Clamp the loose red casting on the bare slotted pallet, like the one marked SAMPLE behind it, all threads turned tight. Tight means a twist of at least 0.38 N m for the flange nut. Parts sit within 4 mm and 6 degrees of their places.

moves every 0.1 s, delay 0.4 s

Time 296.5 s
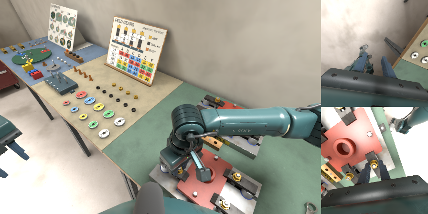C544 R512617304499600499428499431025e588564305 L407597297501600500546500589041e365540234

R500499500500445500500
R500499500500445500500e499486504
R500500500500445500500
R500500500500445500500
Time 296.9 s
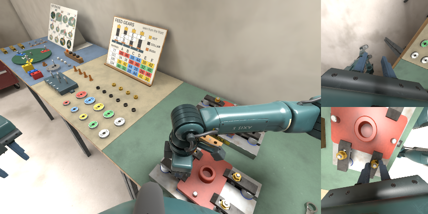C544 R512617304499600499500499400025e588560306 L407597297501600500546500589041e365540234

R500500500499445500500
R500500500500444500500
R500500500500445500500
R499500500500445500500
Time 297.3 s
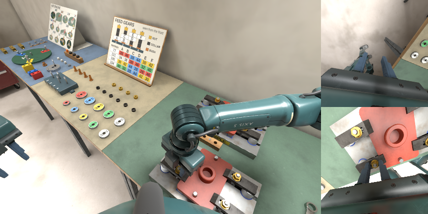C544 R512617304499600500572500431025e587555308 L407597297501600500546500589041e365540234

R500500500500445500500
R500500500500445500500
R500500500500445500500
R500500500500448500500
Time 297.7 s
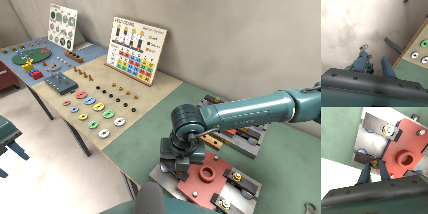C544 R512617304499600499600501504025e587552309 L407597297501600500546500589041e365540234

R500500500500467500500
R500500500500488500500
hold
hold
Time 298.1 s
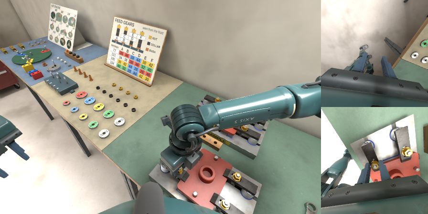C544 R512617304499600499567501575025e586548310 L407597297501600500546500589041e365540234

R500500500500500500482
hold
hold
hold
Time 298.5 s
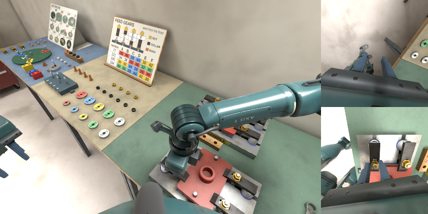C544 R512617304499600499542501591025e586547310 L407597297501600500546500589041e365540234

R500499500
R500496500500501500500
R500494500500506500500
R500494501500525500500
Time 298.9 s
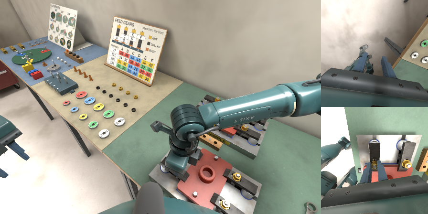C544 R512617304499600499542501591016e586547310 L407597297501600500546500589041e365540234

R500494500500544500500
R500494500500554500500e502502499
R500494500500556500500e502502499
R500494500500556500500e501503499
R499494499500557500500
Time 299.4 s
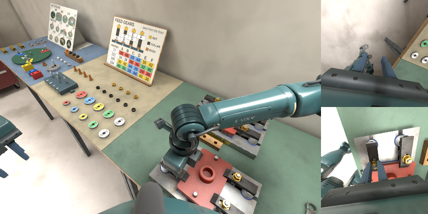C544 R512617303499600499555501583016e586548309 L407597297501600500546500589041e365540233

R499494499500557500500
R498494499500556500500
R498494499500557501500
R498494499500557501500
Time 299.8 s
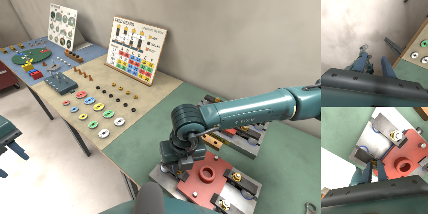C544 R513617304499600499600501508016e587550309 L407597297501600500546500589041e365540233

R498494500500557501500
R497494500500556501500e499503499
R497494500501556501500
R497494501501557500500
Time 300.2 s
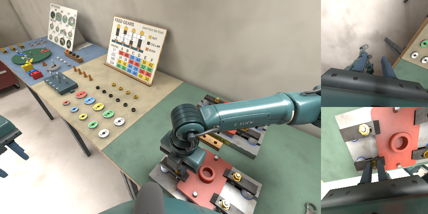C544 R513617304500600499573499431016e587554308 L407597297501600500546500589041e365540233

R496494501501557501500
R496494501501555501500
R500500500500491500500
hold
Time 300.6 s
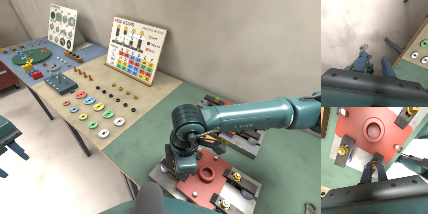C544 R513617303500600499500499400016e588557307 L407597297501600500546500589041e364540233

hold
hold
hold
R500501500500505499500
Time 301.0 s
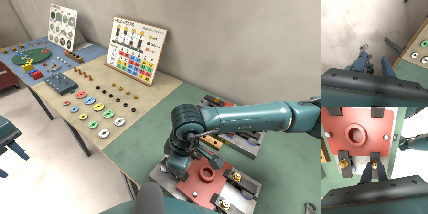C544 R513617303500600499473499404016e588560306 L407597297501600500546500589041e365540234

R500501500500511499500
R500501500500509500500
R500501500500505500500
hold
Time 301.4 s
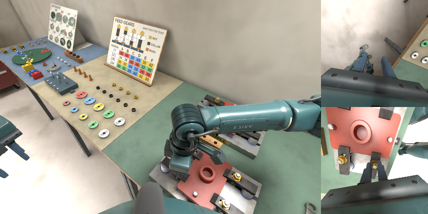C544 R513617303500600499476499403016e588559307 L408597297501600500546500589041e365540234

hold
R500501500500502500514
hold
hold
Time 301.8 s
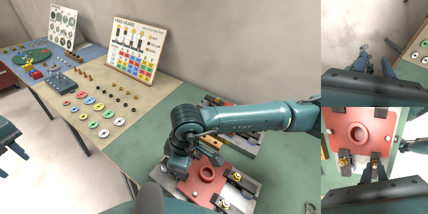C544 R513617303501600499468499405016e588560307 L407597297501600500546500589041e365540234

hold
R500498500
R502489500500499500500
R506479499500498500500
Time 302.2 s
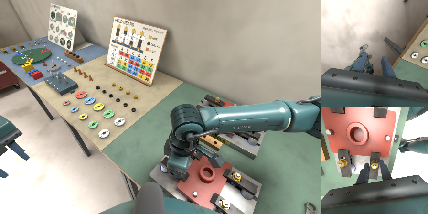C544 R513617303501600499467499406030e588560306 L407597297501600500546500589041e365540234

R519473500500497500500
R533473501500497500500
R544479502500497500500
R549487502500497500500
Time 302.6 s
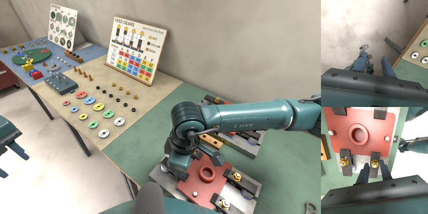C544 R513614303501600499467499405030e588559307 L407597297501600500546500589041e365540233

R551493502500496500500
R551495502500496500500
R551497501499497500500
R551498501499497500500
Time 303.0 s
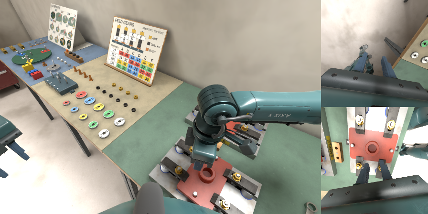C544 R528605304501600499472499404030e600553301 L407597297501600500546500589041e365540234

R551498502500496500500
R550498502500496500500
R542498501
R531498501500498500500
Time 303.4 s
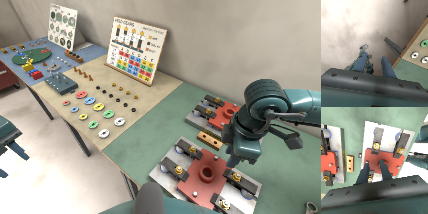C544 R550603305500600499477499403030e619548284 L407597297501600500546500589041e365540234

R517499501
hold
hold
hold
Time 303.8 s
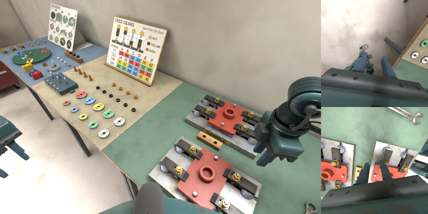C544 R567602306499600499481499402030e630544264 L407597297501600500546500589041e365540234

hold
hold
hold
hold
